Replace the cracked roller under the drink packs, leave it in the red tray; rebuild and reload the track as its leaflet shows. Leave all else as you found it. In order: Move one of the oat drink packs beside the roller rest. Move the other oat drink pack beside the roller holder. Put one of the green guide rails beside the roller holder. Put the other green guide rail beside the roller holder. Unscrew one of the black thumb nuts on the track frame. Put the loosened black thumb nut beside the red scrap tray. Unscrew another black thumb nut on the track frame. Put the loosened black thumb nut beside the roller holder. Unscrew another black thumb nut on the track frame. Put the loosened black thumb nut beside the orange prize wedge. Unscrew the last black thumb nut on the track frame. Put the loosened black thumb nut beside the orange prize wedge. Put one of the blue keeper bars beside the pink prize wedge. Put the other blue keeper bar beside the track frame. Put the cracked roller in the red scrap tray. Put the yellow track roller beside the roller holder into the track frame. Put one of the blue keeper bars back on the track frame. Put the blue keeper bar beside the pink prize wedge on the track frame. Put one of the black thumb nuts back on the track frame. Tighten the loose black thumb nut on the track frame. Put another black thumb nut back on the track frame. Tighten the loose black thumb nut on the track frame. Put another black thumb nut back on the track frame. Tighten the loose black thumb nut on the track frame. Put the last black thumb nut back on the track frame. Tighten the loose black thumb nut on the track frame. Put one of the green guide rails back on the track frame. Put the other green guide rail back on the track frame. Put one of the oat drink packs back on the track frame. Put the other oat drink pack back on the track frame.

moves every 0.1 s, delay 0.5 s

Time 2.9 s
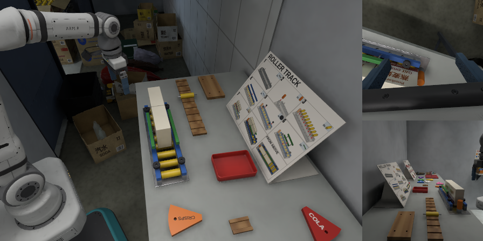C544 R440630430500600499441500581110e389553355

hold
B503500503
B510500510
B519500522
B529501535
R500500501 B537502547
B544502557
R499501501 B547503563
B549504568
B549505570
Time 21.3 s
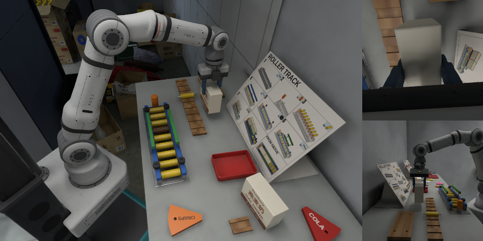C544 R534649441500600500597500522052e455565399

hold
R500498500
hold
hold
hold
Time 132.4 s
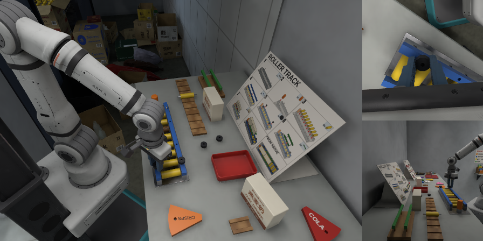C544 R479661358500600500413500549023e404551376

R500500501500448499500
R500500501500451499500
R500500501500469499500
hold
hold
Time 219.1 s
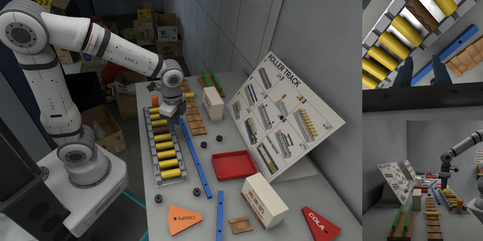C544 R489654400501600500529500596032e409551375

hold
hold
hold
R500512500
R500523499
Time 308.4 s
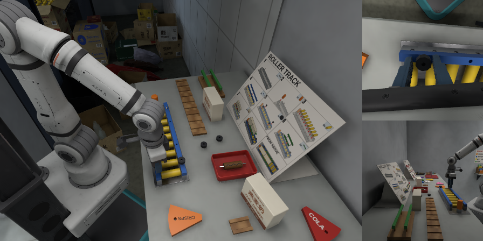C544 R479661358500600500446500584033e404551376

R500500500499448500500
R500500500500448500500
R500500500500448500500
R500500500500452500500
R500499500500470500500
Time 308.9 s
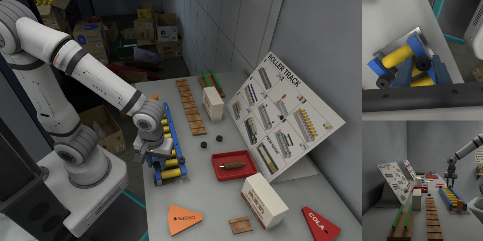C544 R479661358500600500400500501033e404551376

R500499500500489500500
R500500500
hold
R500500500500501500486
hold
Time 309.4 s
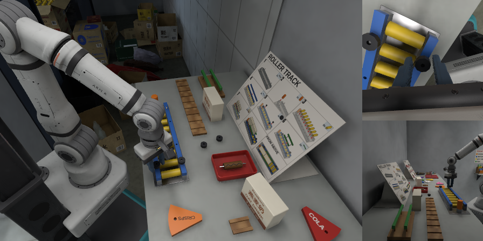C544 R479661358500600500433500426033e404551376

hold
hold
R500500500500504500500
R500500500500523500500
R500500500500544500494
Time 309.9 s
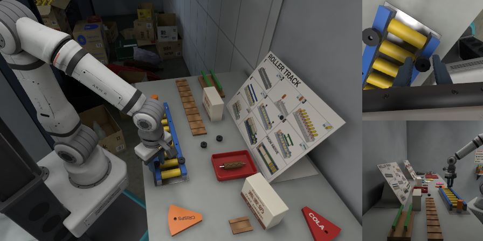C544 R479661358500600500434500425025e404551376

R500500500500553500500
R501500500500555500500
R501500501500556500500
R501500501500556500500
R501500501501555499500
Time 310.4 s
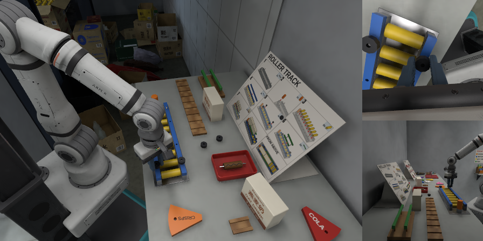C544 R479661358500600500412500452024e404551376

R502500501500555499500
R502500500500556500500
R502500500501556499500
R502500500500555499500
R503500500500555500500
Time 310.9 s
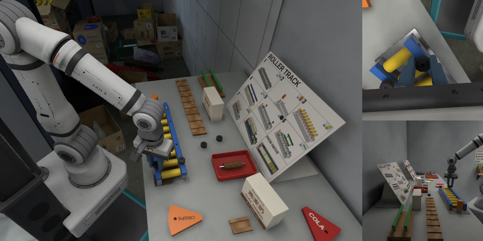C544 R479661358500600500414500552023e404551376

R503500500500556499500
R503500499500556499500
R503500499500555499500
R503500499500555499500
R502500498500556499500
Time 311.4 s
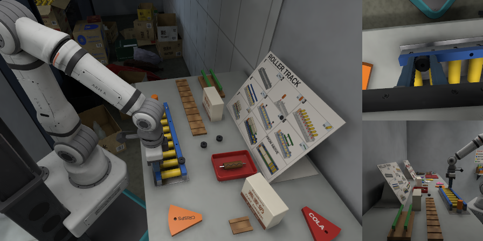C544 R479661358499600500502500600023e404551376

R502500498500556499500
R502500498500555499500
R502500498500555499500
R501500498500556500500
R501500498500556500500
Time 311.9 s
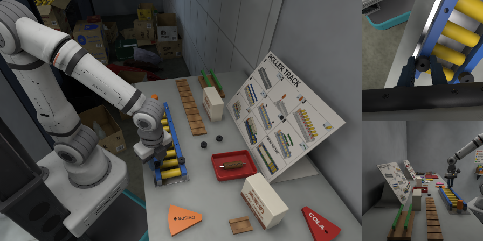C544 R479661358499600500588501548023e404551376

R501500498500555500500
R501500498500555500500
R500500498500556500500
R500500499500552500500
R500500499500532500500
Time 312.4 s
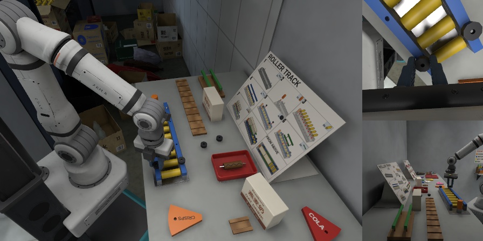C544 R479661358499600500586501448023e404551376

R500500499500511500500
hold
hold
R500500499500500500510
hold
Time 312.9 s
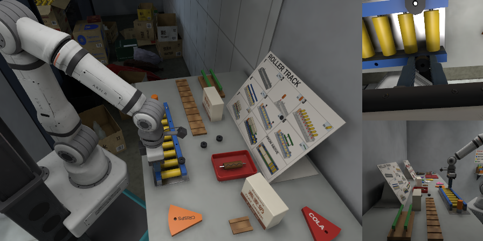C544 R479661358500600500513500401023e404551376

hold
hold
hold
hold
R500500500500488500500
R500500500500467500500
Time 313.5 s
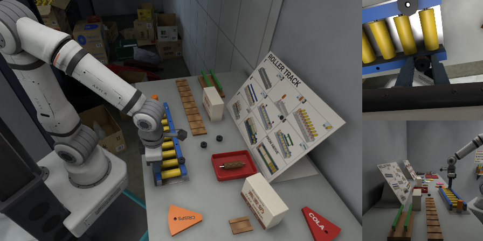C544 R479661358500600500511500401033e404551376

R500500500500453500500
R500500500499449500500
R500500500499448500500
R500500500500448500500
R500500500500448500500
R500499500500448500500
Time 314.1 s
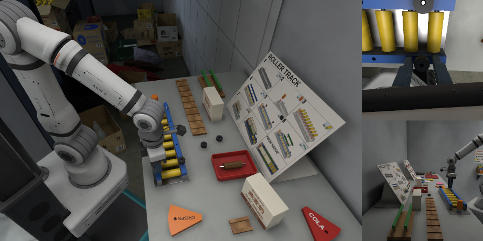C544 R479661358500600500551501414033e404551376

R500499500500448500500
R500500500500448500500
R500500500500448500500
R500500500500448500500
R500500500500448500500
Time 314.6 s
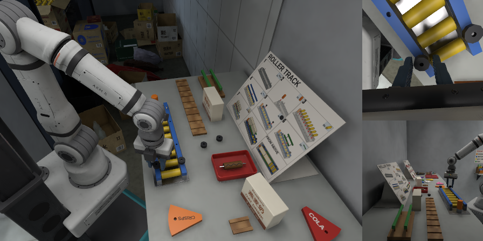C544 R479661358500600500600500494033e404551376

R500500500499448500500
R500500500499448500500
R500500500500448500500
R500500500500449500500
R500500500500449500500
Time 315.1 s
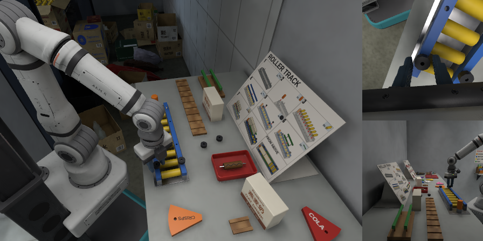C544 R479661358500600500560500580033e404551376

R500500500499448500500
R500500500499448500500
R500499500500448500500
R500499500500448500500
R500500500499448500500
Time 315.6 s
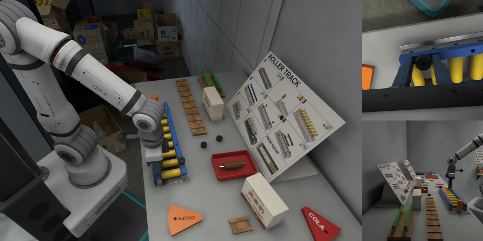C544 R479661358500600500468500595033e404551376

R500500500499448500500
R500500500500448500500
R500500500500448500500
R500500500500448500500
R500500500500448500500
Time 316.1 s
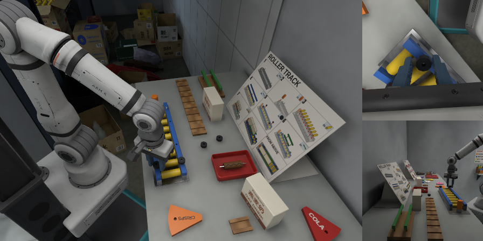C544 R479661358500600500403500525033e404551376

R500500500500460500500
R500500500500481500500
hold
hold
R500500500500500500485
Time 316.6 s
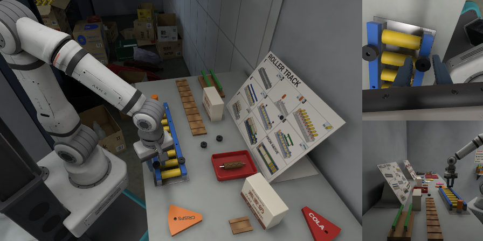C544 R479661358500600500425500434033e404551376

hold
hold
hold
hold
hold
R500500500500504500494
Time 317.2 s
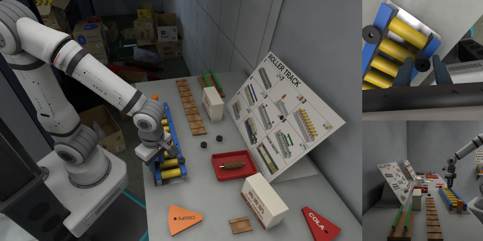C544 R479661358500600500438500422031e404551376

R500500500500523500500
R500500500500544500500
R500500500500554500500
R501500501500555500500
R501500501500555500500
R501500501500556500500
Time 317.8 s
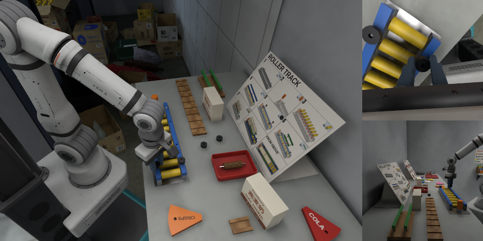C544 R479661358500600500433500426023e404551376

R501500501500556500500
R502500501500555500500
R502500501500555500500
R502500500500556499500
R503500500500556499500
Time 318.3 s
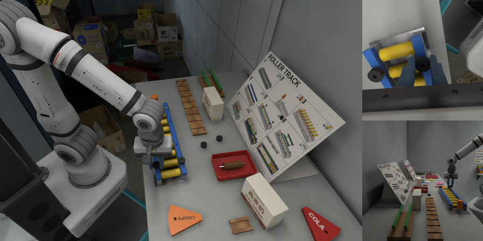C544 R479661358500600500401500517023e404551376

R503500500500555499500
R503500500500555499500
R503500499500556499500
R503500499500556499500
R503500499500556499500
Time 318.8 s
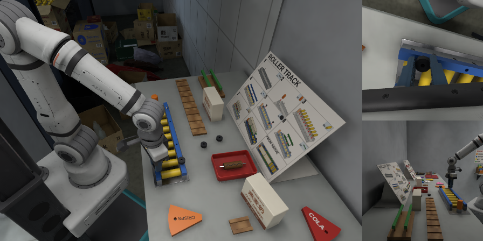C544 R479661358499600500466500594023e404551376

R503500498500555499500
R502500498500555499500
R502500498500556499500
R502500498500556499500
R502500498500555499500
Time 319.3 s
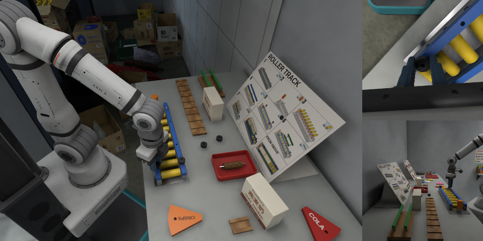C544 R479661358499600500564501576023e404551376

R501500498500555500500
R501500498500556500500
R501500498500556500500
R500500498500555500500
R500500498500551500500
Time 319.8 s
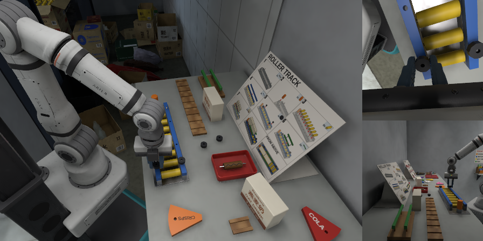C544 R479661358499600500598501482023e404551376

R500500499500532500500
R500500499500512500500
hold
hold
R500500499500499500510
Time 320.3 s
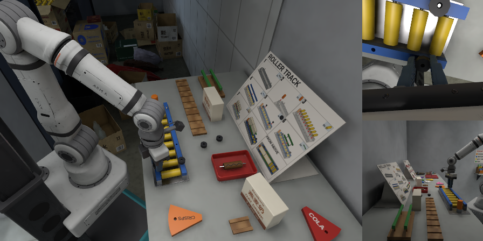C544 R479661358500600500535501406023e404551376

hold
hold
hold
R500499500500496500500
R500499500499478500500
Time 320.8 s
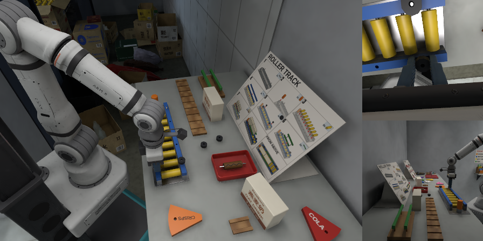C544 R479661358500600500516500401023e404551376

R500500500499459500500
R500500500500450500500
R500500500500448500500
R500500500500448500500
R500500500500448500500
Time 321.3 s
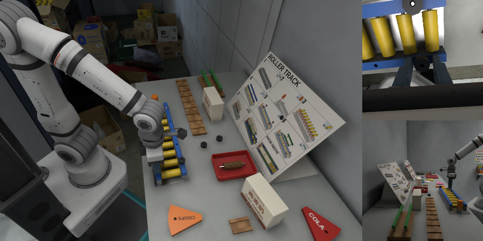C544 R479661358500600500530500405033e404551376

R500500500500448500500
R500500500500448500500
R500500500500448500500
R500500500500448500500
R500500500499448500500
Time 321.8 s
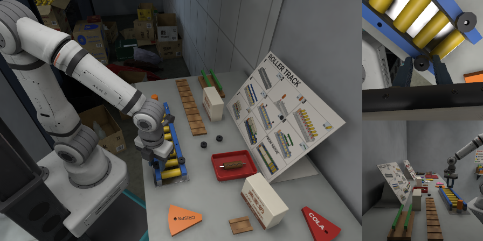C544 R479661358500600500596500470033e404551376

R500500500499449500500
R500500500500449500500
R500499500500448500500
R500499500500448500500
R500500500499448500500
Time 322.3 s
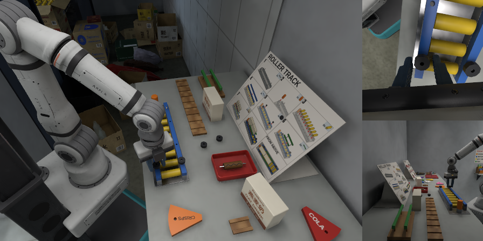C544 R479661358500600500578500563033e404551376

R500500500499448500500
R500500500500448500500
R500500500500448500500
R500500500499448500500
R500500500499448500500
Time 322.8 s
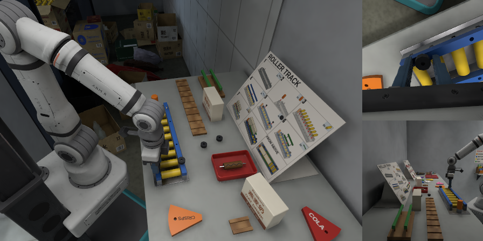C544 R479661358500600500491500600033e404551376

R500500500500448500500
R500500500500448500500
R500500500500448500500
R500500500500448500500
R500500500499448500500
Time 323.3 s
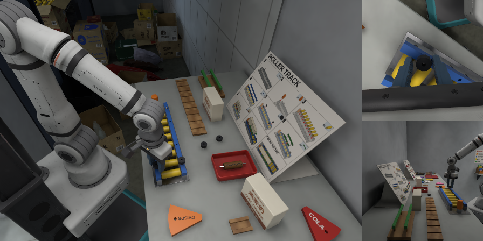C544 R479661358500600500412500548033e404551376

R500500500499448500500
R500499500500452500500
R500499500500470500500
hold
hold
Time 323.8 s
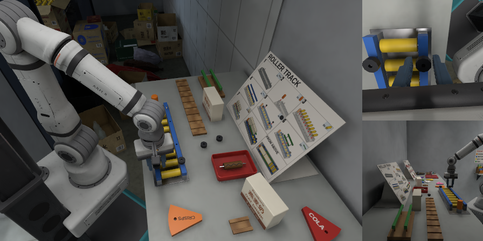C544 R479661358500600500412500453033e404551376

hold
R500500500500500500485
hold
hold
hold
